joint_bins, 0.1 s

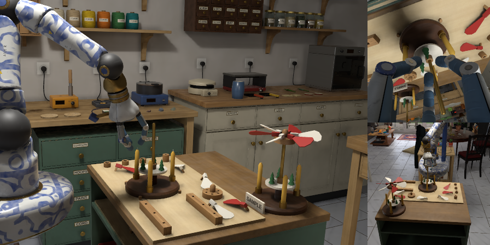R joints 83 -23 67 135 46 47 -89, 411 8 171, 32 10 -94, 67 68 30, 27, tips 0 -21 147, 19 10 147, -18 11 147. Torso joints 539. Base. Camera 0 -1167 519, 43 87 -22, 90 -44 4

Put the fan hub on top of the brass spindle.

166 141 168 116 108 118 125 49 128 128 128 128 128 128 128 128 128 128 128 128 128
